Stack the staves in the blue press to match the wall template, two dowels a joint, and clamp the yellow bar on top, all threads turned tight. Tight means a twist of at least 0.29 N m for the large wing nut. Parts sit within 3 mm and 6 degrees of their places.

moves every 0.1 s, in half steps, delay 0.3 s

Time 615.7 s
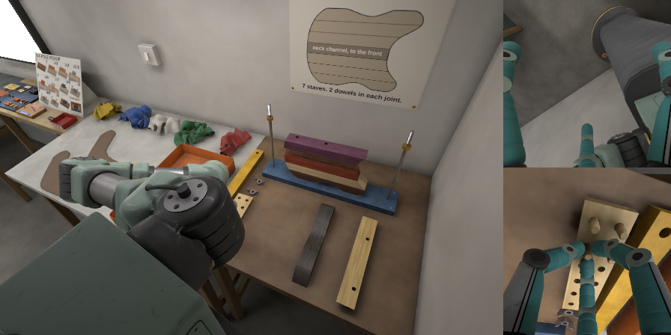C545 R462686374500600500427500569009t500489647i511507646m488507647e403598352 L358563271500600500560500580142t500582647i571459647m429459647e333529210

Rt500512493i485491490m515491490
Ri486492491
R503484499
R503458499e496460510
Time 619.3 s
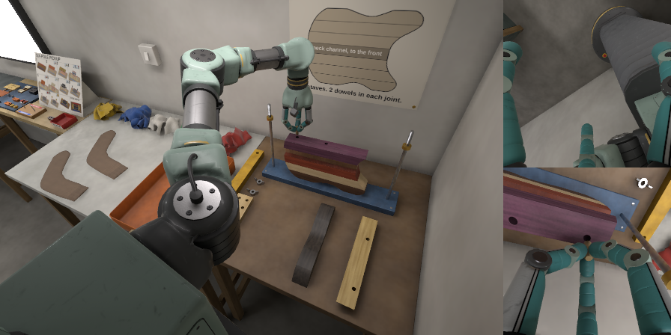C545 R525639434500600500427500568004t500492646i509505645m490505646e468568394 L358563271499600500560500580142t500582647i571459647m429459647e333529210

hold
hold
hold
hold
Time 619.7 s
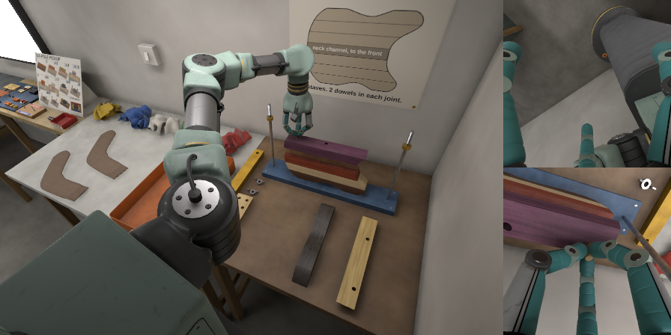C545 R525643433500600500427500568004t500491646i509505645m490505646e469570395 L358563271500600500560500580142t500582647i571459647m429459647e333529210

R498496496
hold
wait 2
R499506497
R499514497t500508496i489495494m512494493e500508500
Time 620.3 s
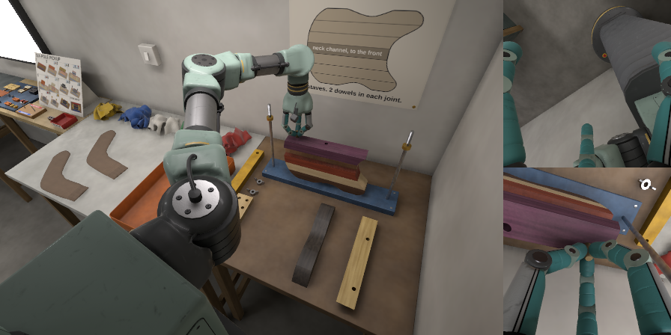C545 R525643433500600500427500568004t500491646i509505645m490505646e468570395 L358563271499600500560500580142t500582647i571459647m429459647e333529210

Rt500503499i496498498m504498498e500506500
R499504497t500499500i501500500m499500500
Rt500498500i502501500m498501500
Rt500497500i502502500m498502500
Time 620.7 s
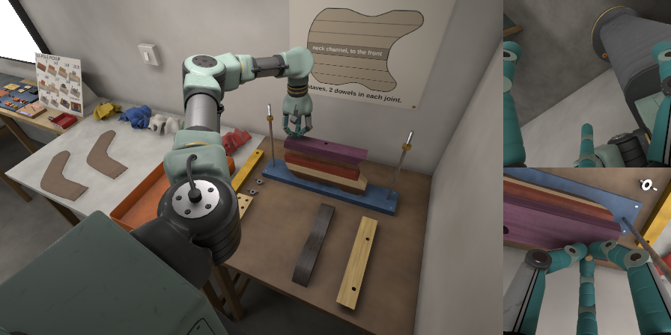C545 R525645433500600499427500569004t500491646i509506645m490505646e468571395 L358563271500600500560500580142t500582647i571459647m429459647e333529210

Rt500498500i502501500
Ri501501500
Ri499499500m499501500
R502492497t500495500i501500500m497502500
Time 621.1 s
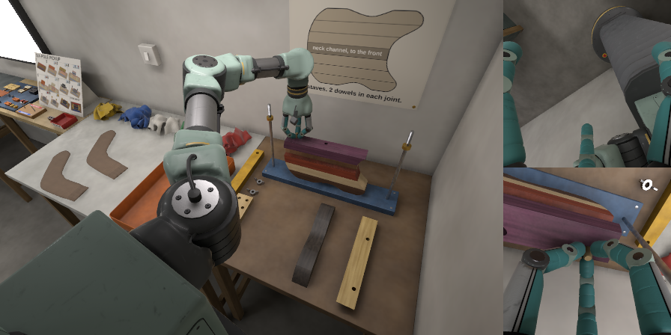C545 R525645433500600500427500568010t500489646i512507645m488507646e469571395 L358563271500600500560500580142t500582647i571459647m429459647e333529210

R502470497t500493500i502501500m496502500
R497450493500498500500i503502501m498501501
R475452475500490500500t500498501
R452472456500482500500
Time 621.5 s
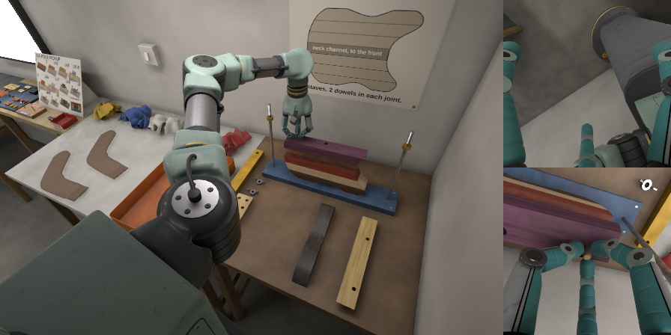C545 R525645433500600500427500568013t500486646i512507645m486508646e469571395 L358563271500600500560500580142t500582647i571459647m429459647e333529210

R429502440500476500500
R419526433500474500500
R416542431500476500500e410498475
R417546430500480500500
